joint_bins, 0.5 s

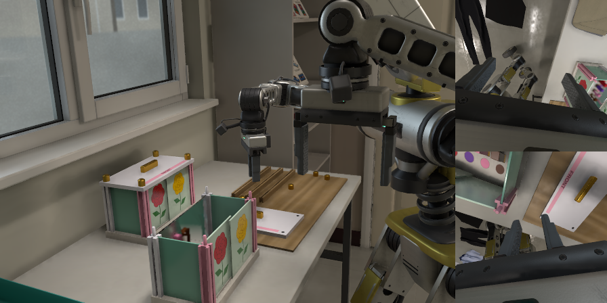R joints 94 69 -86 128 -84 95 64, 339 -259 221, 0 0 -100, -9 -100 0, 33. L joints 134 59 -101 99 -63 112 -92, 380 301 413, 0 0 -100, 71 -71 0, 110. Torso joints 397. Base. Camera 686 859 626, -23 -93 -28, -97 25 -4

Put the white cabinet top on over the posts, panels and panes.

92 189 110 124 90 90 137 78 128 128 128 128 128 128 128 255 128 128 128 128
